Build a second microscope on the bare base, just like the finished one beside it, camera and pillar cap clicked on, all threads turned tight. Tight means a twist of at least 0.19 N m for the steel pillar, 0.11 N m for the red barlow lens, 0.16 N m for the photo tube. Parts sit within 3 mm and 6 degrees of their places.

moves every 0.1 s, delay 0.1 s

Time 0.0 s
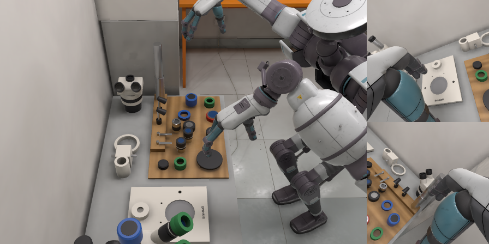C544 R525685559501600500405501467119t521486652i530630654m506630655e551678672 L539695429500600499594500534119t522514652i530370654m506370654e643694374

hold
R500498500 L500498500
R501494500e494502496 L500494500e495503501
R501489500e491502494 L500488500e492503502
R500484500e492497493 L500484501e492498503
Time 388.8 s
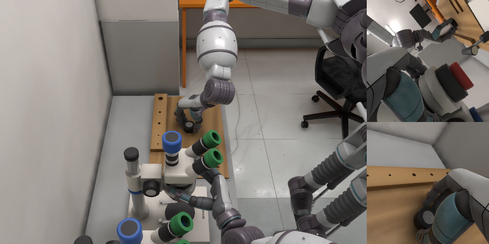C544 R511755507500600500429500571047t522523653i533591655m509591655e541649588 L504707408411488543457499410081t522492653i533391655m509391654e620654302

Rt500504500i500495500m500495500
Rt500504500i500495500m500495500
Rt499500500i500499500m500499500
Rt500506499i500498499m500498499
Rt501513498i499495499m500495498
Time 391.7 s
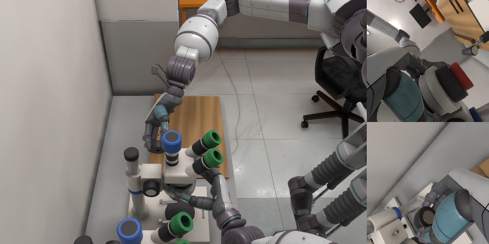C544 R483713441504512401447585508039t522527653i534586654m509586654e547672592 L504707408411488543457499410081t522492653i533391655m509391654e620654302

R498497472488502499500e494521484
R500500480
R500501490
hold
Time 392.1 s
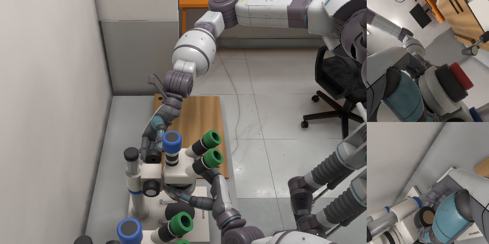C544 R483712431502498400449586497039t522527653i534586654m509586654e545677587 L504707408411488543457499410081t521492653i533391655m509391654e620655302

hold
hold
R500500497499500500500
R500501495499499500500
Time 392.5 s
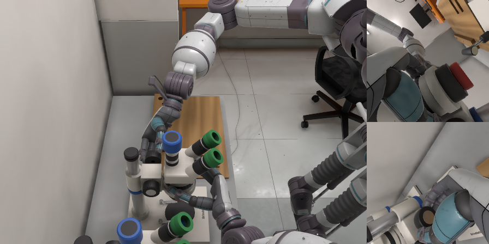C544 R482711430502497400449586497039t522527653i534586654m509586654e545678587 L504707408411488543457499410081t521492653i533391655m509391654e620654302

R500501495
R500500496
R501500496
R501500496
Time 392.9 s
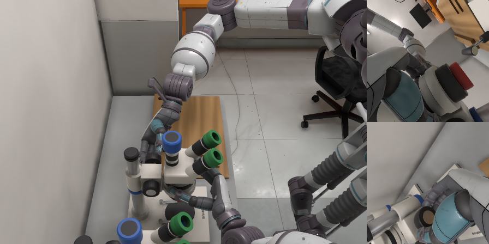C544 R483712428503497400449586496039t522527653i534586654m509586654e544678585 L504707408411488543457499410081t521492653i533391655m509391654e620655302

R500500497
R500500497
R500500498
hold
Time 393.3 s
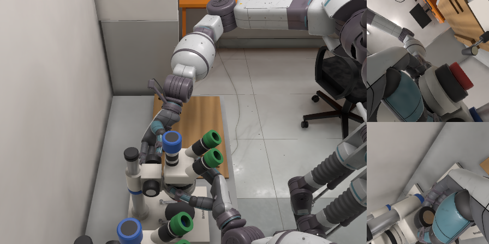C544 R483712427503497400449586496039t522527653i534586654m509586654e543679584 L504707408411488543457499410081t521492653i533391655m509391654e620655302

hold
R500500494
R501500489
R501501488
R500501492
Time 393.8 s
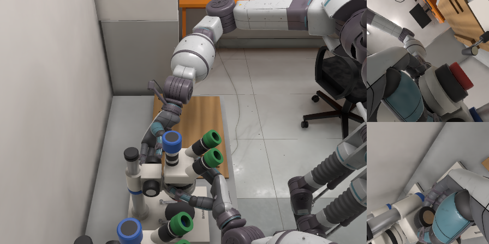C544 R483712424503497400449586496039t522527653i534586654m509586654e542680582 L504707408411488543457499410081t521492653i533391655m509391654e620654302

R500500496
hold
hold
hold
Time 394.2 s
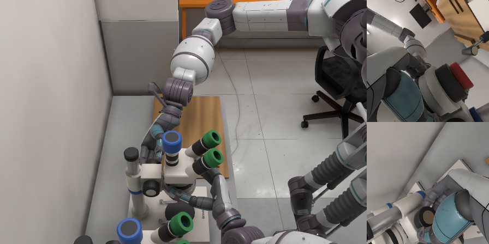C544 R483712423503497400449586496039t522527653i534586654m509586654e542680581 L504707408411488543457499410081t521492653i533391655m509391654e620655302

Rt501508498i500496499m500496499
Rt501500500i500500501m500499500
Rt500499500i500501500m500501500
hold
Rt499500500i500501499m500501500
Rt500499500i500501500m500501500
Rt500495500i500506500m500506500
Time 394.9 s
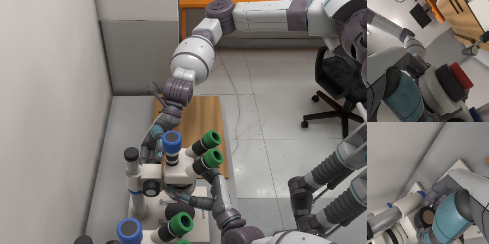C544 R483712423503497400449586496043t522525653i534588654m509588654e542680581 L504707408411488543457499410081t521492653i533391655m509391654e620655302

Rt500492500i500510500m500512500
Rm500510500
Rt500497500i500505500
Rm500501500
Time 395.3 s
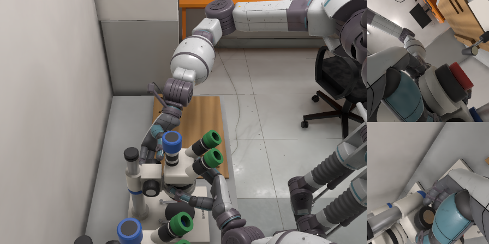C544 R483712423503497400449586496060t522518653i534598654m509599654e542680581 L504707408411488543457499410081t521492653i533391655m509391654e620655302

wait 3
Lt500487500i500507500m500507499
Lt499500500i500501500m500501500
Lt500501500i500499500m500499500
hold
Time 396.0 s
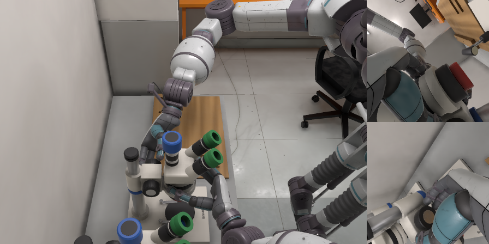C544 R483712423503497400449586496060t522518653i534598654m509599654e542680581 L504707408411488543457499410085t522495653i533389655m509389654e620655302

Lt500499500i500499500m500499500
Lt500501500i500499500m500499500
Lt500505500i500495500m500495500
Lt500510500i500490500m500491500
Lt500511500i500490500m500490500
Lt500506500i500495500m500494500
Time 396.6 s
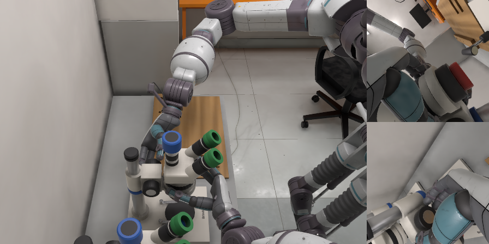C544 R483712423503497400449586496060t522518653i534598654m509599654e542680581 L504707408411488543457499410103t521504653i533380655m509381654e620654302

hold
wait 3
R500501508 L508501496
R500501517 L517502492
R502501526e510492521 L524503489
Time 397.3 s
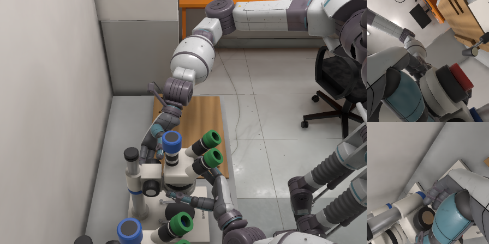C544 R482712426503497400449586496060t522518653i534598654m509599654e543680583 L507708407411488543457499410106t521505653i533379655m509379654e624655302

R505500532e514491526 L527502488
R514501539e521492534 L530503489
R522502545e528494541 L533504491
R528501546e531494542 L541505499
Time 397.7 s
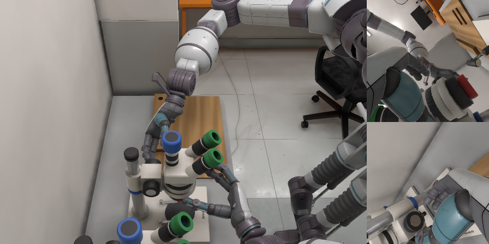C544 R488713441502497400449586496060t522518653i534598654m509599654e551676597 L519709402411488543457499410106t521505653i533379655m509379654e637654300

R527499542e531493539 L549505506
R522498532e525493529 L555504511
R515499521e518494520 L556503512
R508500510 L553503512
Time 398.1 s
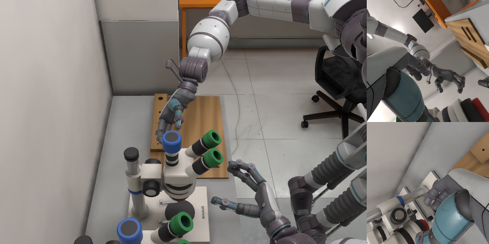C544 R497712455502497400449586496060t522518653i534598654m509599654e562674609 L541711406410488543457499410106t521505653i533379655m509379654e654654300

L547502511
L536503508e521488502
L525502505e511488501
L512501503e502494501
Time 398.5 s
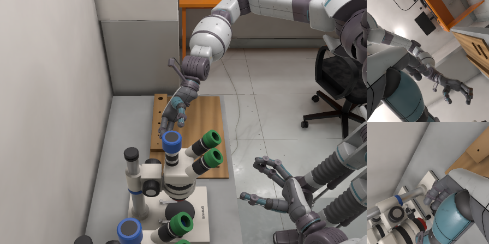C544 R497712456503497400449586496060t522518653i534598654m509599654e563674610 L557712409410488543457499410106t521505653i533379655m509379654e664650301

L503500501
hold
hold
R500500500 L500500500
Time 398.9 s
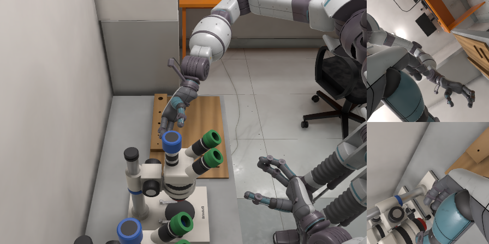C544 R497712456503497400449586496060t522518653i534598654m509599654e563674610 L558712409411488543457499410106t521505653i533379655m509379654e664649301

hold
hold
hold
hold
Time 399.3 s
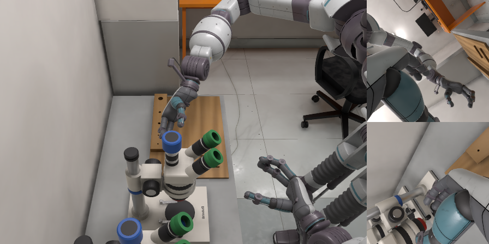C544 R497712456503497400449586496060t522518653i534598654m509599654e563674610 L558712410411488543457499410106t521505653i533379655m509379654e664649301

hold
hold
hold
hold
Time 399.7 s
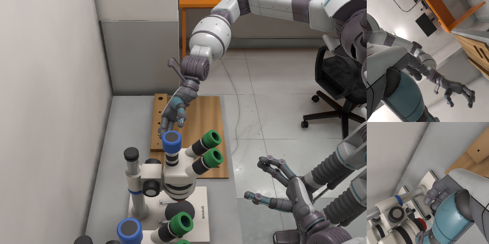C544 R497712456503497400449586496060t522518653i534598654m509599654e563674610 L558712409411488543457499410106t521505653i533379655m509379654e664649301

done
